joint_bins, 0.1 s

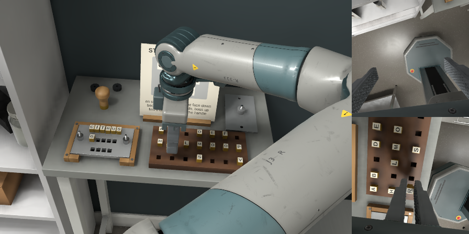R joints 109 48 -116 117 -83 74 -33, 537 -259 968, 0 0 -100, -99 -14 0, 14. L joints -31 140 75 132 139 -82 82, 330 160 1233, 0 0 -100, 0 -100 0, 128. Torso joints 710. Camera 6 -332 1611, 69 9 -72, 19 -98 6

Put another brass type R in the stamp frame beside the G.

128 118 130 126 130 127 135 14 128 128 128 128 128 128 128 255 128
